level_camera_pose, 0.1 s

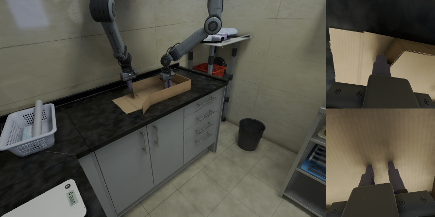R 2 523 1177, 0 100 0, 81 0 59, 33. L -256 475 1094, 1 100 0, 80 0 60, 0. Base. Camera 1338, -3 51 86, 100 6 0
R500631544500600500581500559033 L436619524501600500580500560000 B500500500

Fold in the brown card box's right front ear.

R500634544500600499580500559033 L445617529500600500580500560000
